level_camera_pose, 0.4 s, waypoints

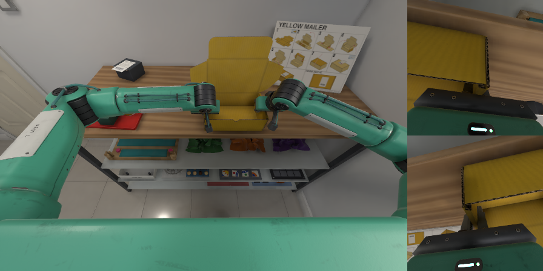R 252 442 486, -1 81 58, -100 -2 1, 10. L 7 462 491, 2 83 56, -100 1 2, 9. Base. Head 0 52. Camera 1356, 0 79 61, 100 0 0
R563610371499581558400498501010 L502616373502583556400501502009 B500500500 E500500

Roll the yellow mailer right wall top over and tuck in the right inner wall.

R563613372507582557400506504008 L500616373501582557400499503000
